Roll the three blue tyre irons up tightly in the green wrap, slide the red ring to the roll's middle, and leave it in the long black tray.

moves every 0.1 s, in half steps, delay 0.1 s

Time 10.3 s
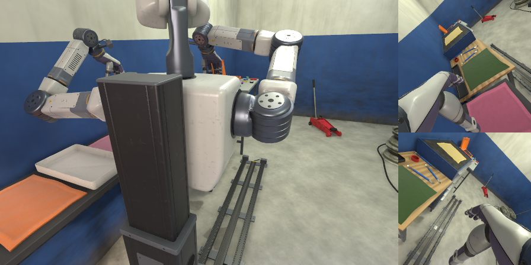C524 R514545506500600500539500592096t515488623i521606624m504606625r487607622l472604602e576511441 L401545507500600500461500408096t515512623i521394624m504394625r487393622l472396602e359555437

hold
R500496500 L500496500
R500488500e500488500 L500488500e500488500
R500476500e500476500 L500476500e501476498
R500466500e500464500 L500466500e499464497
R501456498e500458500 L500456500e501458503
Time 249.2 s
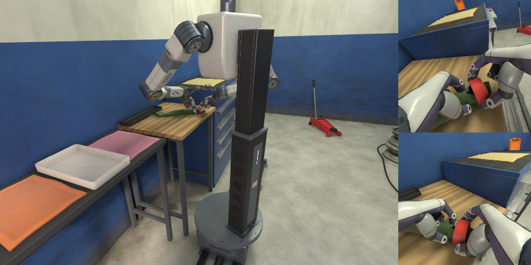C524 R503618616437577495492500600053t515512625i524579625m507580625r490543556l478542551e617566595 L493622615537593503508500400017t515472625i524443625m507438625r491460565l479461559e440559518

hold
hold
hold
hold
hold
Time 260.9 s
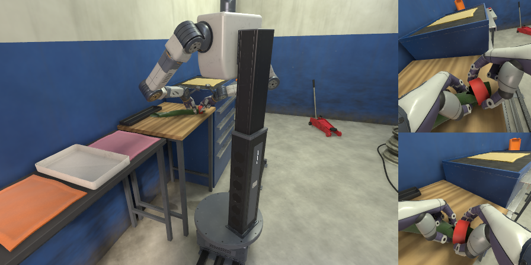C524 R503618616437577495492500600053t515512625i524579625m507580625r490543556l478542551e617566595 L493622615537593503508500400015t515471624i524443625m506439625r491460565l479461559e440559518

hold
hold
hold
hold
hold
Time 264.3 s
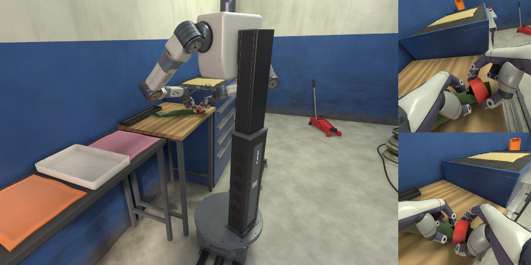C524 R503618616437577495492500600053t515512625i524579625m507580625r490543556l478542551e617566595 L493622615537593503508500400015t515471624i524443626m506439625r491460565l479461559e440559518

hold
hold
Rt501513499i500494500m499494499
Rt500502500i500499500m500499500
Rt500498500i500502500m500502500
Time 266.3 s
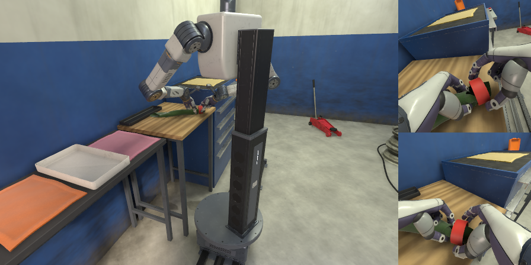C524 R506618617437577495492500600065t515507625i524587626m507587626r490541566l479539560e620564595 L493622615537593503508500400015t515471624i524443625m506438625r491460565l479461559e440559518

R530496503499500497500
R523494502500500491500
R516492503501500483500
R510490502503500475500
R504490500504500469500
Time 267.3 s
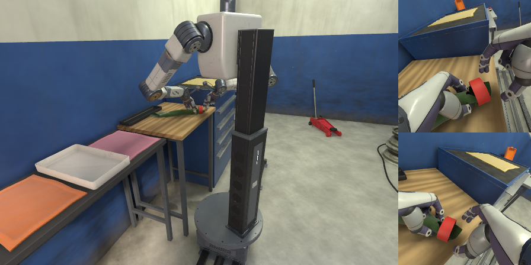C524 R513615617462593497492500600065t515507625i524587626m507587626r490541566l479539560e616563601 L493622615537593503508500400015t515471624i524443625m506439625r491460565l479461559e440559518

hold
hold
R499500502
hold
hold
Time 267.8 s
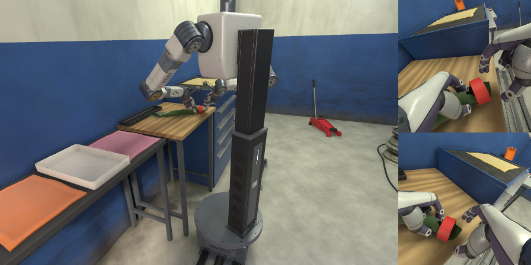C524 R513615617462593497492500600065t515507625i524587626m507587626r490541566l479539560e616563601 L493622615537593503508500400015t515471624i524443625m506439625r491460565l479461559e440559518

hold
hold
hold
hold
hold
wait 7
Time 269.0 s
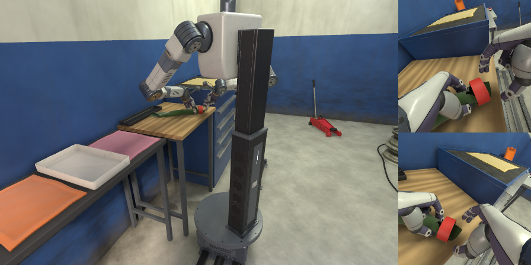C524 R513615617462593497492500600065t515507625i524587626m507587626r490541566l479539560e616563601 L493622615537593503508500400015t515471624i524443625m506439625r491460565l479461559e440559518

hold
hold
hold
hold
hold
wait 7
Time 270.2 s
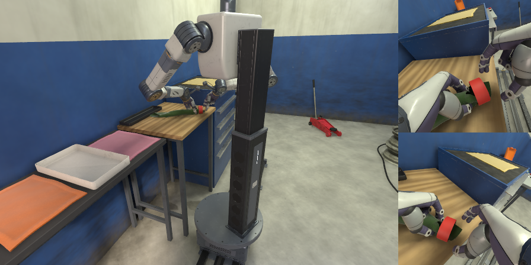C524 R513615617462593497492500600065t515507625i524587626m507587626r490541566l479539560e616563601 L493622615537593503508500400015t515471624i524443625m506438625r491460565l479461559e440559518

hold
hold
hold
hold
Rm500499500
R495506502t500510500i500491500m500495500
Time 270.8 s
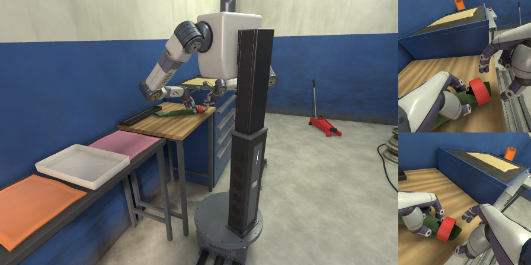C524 R513615617462593497492500600065t515507625i524587626m507587626r490541566l479539560e616563601 L493622615537593503508500400015t515471624i524443625m506438625r491460565l479461559e440559518

R489510504
R487512505t500503500i500496500m500495500
R489512504t500503500i500498500m500495500
R490516502t500505499i499496499m500496499
R493520501t500502500i499498500m500497500
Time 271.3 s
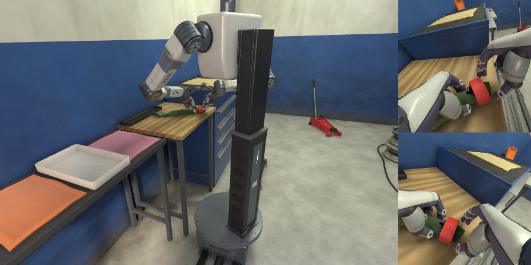C524 R511618618462593497492500600047t515516625i524578625m507579625r490541566l479539560e614565601 L493622615537593503508500400015t515471624i524443625m506438625r491460565l479461559e440559518

R495524502t501507499i499496499m500495499r500500499l500500499
R496524500t500499500i500501500m500499500r500499500l500501500
R498516499t500498500l500501500
R500506500l500500501
Rm500502500
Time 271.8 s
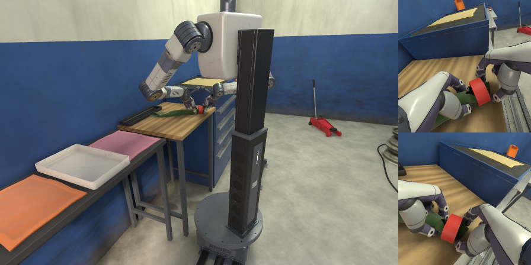C524 R510623618462593497492500600045t515517624i523577625m507576625r490540566l479539560e613567599 L493622615537593503508500400015t515471624i524443625m506438625r491460565l479461559e440559518

hold
Rm499502501
hold
hold
Rt500505500i500496500m500496500
Rm500495500
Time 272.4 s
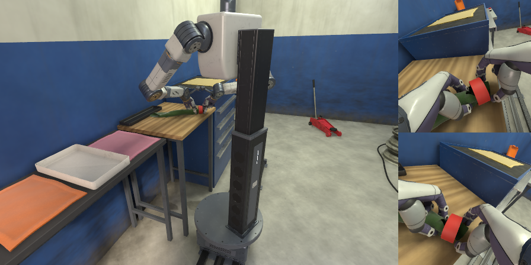C524 R510622618462593497492500600044t515517624i523576625m506576625r490540566l479539560e613567599 L493622615537593503508500400015t515471624i524443625m506438625r491460565l479461559e440559518

Rt500505500i500496500
Rt500504500i500496500m500495500
Rt500504500i500496500m500495500
Rt500504500i500496500m500495500
Rt500504500i500496500m500495500
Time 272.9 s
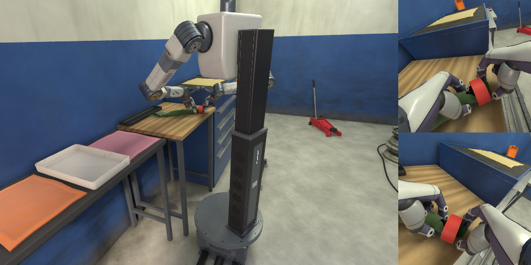C524 R510622618462593497492499600032t515524624i523570625m506570625r490540566l479539560e613567599 L493622615537593503508500400015t515471624i524443625m506438625r491460565l479461559e440559518

Rt500504500i500496500m500495500
Rt500504500i500496500m500495500
Rt500504500i500496500m500495500
Rt500505500i500496500m500495500
Rt500504500i500495500m500495500
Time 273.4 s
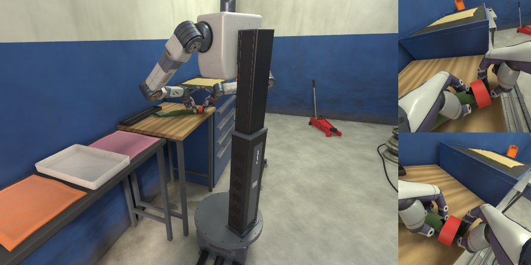C524 R510623618462593497492500600018t515530624i523563625m507562625r490540566l479539560e613567599 L493622615537593503508500400015t515471624i524443625m506438625r491460565l479461559e440559518

Rt500505500i500495500m500495500
Rt500505500i500495500m500495500
Rt500505500i500495500m500495500
Rt500505500i500495500m500495500
Rt500505500i500495500m500495500
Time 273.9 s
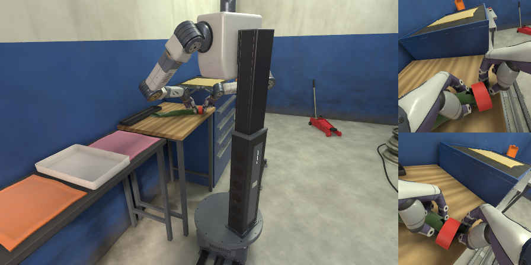C524 R510623618462593497492500600005t516537625i524557626m507555625r490540566l479539560e613567599 L493622615537593503508500400015t515471624i524443625m506438625r491460565l479461559e440559518

Rt499505500i500494500m499495501
Rt499506500i500494499m499495500
Rt500506500i500493499m500495500
Rt500507499
Rt501511496i498494498m500496498l500500499
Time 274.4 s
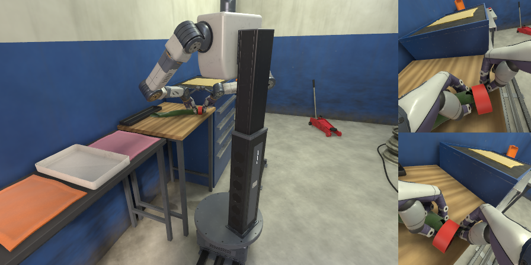C524 R510622618462593497492500600000t514541626i525551626m507549626r490540566l479539560e613567599 L493622615537593503508500400015t515471624i524443625m506438625r491460565l479461559e440559518

Rt503525490i495487495m498489494r500500498l500500497
Rt504535484i494482492m497484491r500500497l501500497
Rt505536483i494482492m497484491r500500497
Rr500500497l501501497
Rr500500497
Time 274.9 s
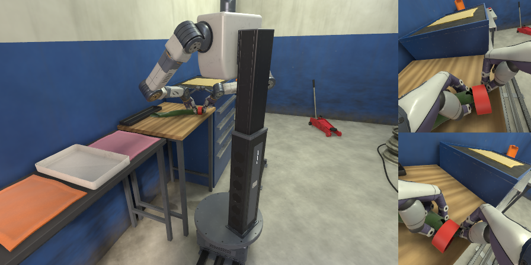C524 R510623618462593497492500600000t515542626i525550626m506546625r491540562l479539556e613567599 L493622615537593503508500400015t515471624i524443625m506438625r491460565l479461559e440559518

Rr500500497l500500498
Rt502527489i495487494m499491495r500500497l500500498
Rt502522492i495489496m499493497l500500498
Rt502523491m499493496r500501497l500501498
Rt502525490i493488495m500491495l500501498
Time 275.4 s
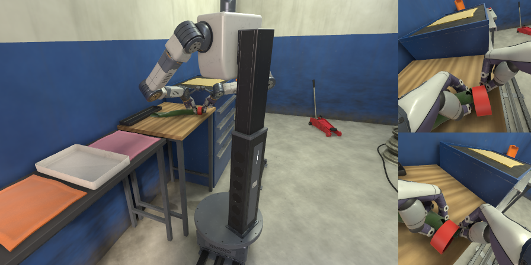C524 R510622618462593497492500600000t514544625i526550626m504545625r491540559l479540553e613567599 L493622615537593503508500400015t515471624i524443625m506438625r491460565l479461559e440559518

Rt504528488i495485494m501490494
Rt505531486i494483493m501489493r499501499l500501499
Rt505534484i494482492m499488492
Rt505535483i495481491r499502499
Ri492483492
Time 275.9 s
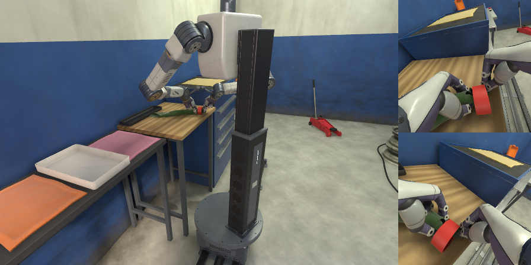C524 R510623618462593497492500600000t515544625i526549625m506544624r490541556l478542551e613567599 L493622615537593503508500400015t515471624i524443625m506438625r491460565l479461559e440559518

Rt503530486i493486493m498491494
Rt502521492i495488495m499494497r500501499l500500499
Rt501517494i495490496m499496498
hold
Rt501518493m499495497
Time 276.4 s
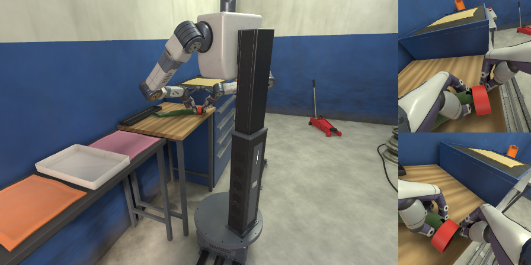C524 R510623618462593497492500600000t516544625i526550626m506544624r490543555l478542550e613567599 L493622615537593503508500400015t515471624i524443625m506438625r491460565l479461559e440559518

hold
Rt501519493l500500501
hold
Ri494489496m499494497
Rt501520492
Rt502521492i495488495m499494496
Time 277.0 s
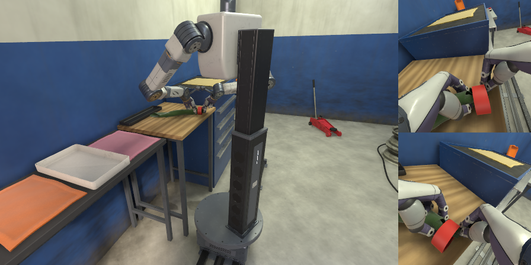C524 R510623618462593497492500600000t515544625i525551626m505544624r490543555l478542551e613567599 L493622615537593503508500400015t515471624i524443625m506438625r491460565l479461559e440559518

hold
Rt502522491i495488495m500494496
Rt502518493i495491496m501497498l501500500
hold
Rt502517494i496490496
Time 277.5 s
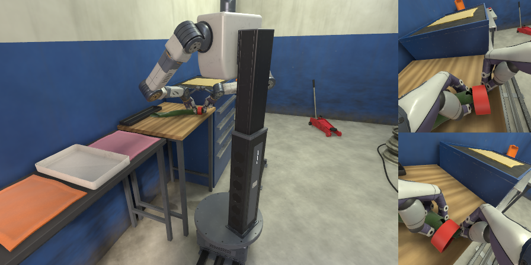C524 R510623618462593497492500600000t515544625i526550625m506544624r490543555l478542551e613567599 L493622615537593503508500400015t515471624i524443625m506438625r491460565l479461559e440559518

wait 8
Lt501500500i500498500m500499500
Lt500510501i501485501m500488501
L499500502t500522501i500474501m500479501r500500501
Lt500525500i500471500m500476500l500500501
Lt500518499i499478499m500480500
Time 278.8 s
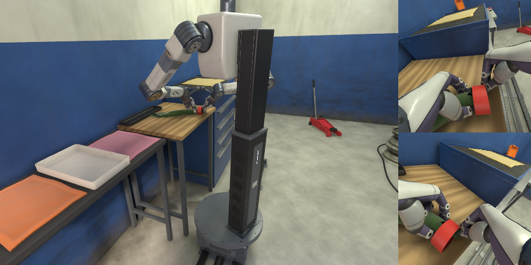C524 R510623618462593497492500600000t515544625i526550625m506544624r490543555l478542551e613567599 L493622615537593503508500400047t515486625i524424627m506424626r491460566l479461559e439559518

Lt500509499m500482498
Li500496499m500486498
Lm500495499
Lm500503501
L498500499m500506501
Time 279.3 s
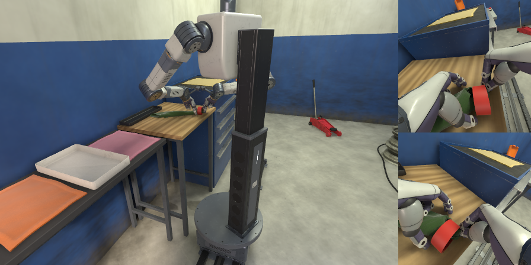C524 R510623618462593497492500600000t515544625i526550625m506544624r490543555l478542551e613567599 L493622615537593503508500400079t515499624i524408625m506402624r491460566l479461560e440559518

hold
L498498499
L498496499
L496494498
L497492496
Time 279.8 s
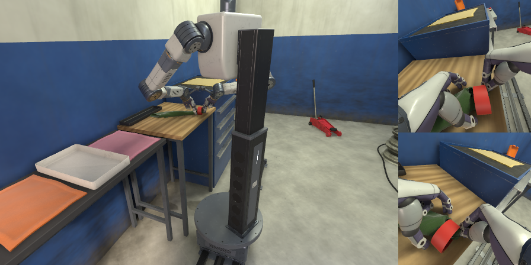C524 R510623618462593497492500600000t515544625i526550625m506544624r490543555l478542551e613567599 L493622615537593503508500400076t515499624i524408625m506407625r491460566l479461560e439559517

L495490496
L495490496
L497490496
L501490494503500499500
L502488492509500500500
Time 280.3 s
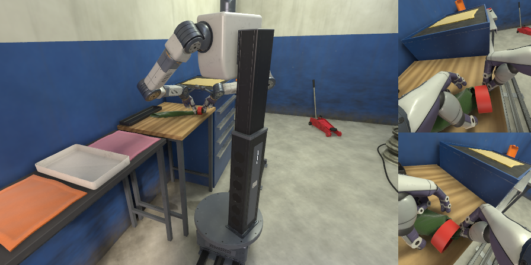C524 R510623618462593497492500600000t515544625i526550625m506544624r490543555l478542551e613567599 L492619614537593504508501400076t515499624i524408625m506407625r491460566l479461560e437558516

L502488490513500500500
L504486491517500501500
L505486489517500501500
L507486490517500501500
L506490492515500501500
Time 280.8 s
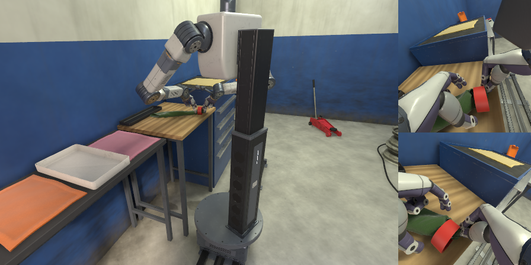C524 R510623618462593497492500600000t515544625i526550625m506544624r490543555l478542551e613567599 L493615612536592516508514401076t515499624i524408625m506407625r491460566l479461560e438562508

L508494493513500500500
L507496494513500501500
L509500495513500501500
L511498496513500501500
L511498496513500501500
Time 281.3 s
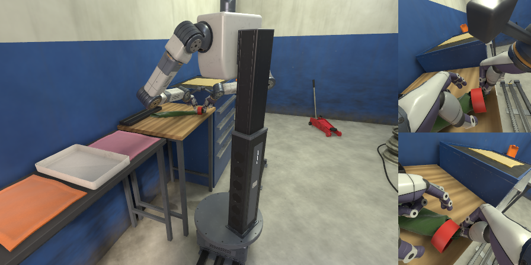C524 R510623618462593497492500600000t515545625i526550625m506544624r490543555l478542551e613567599 L495614611535590526508525403076t515499624i524408625m506407625r491460566l479461560e441566502

L508500497511500501500
hold
hold
hold
hold
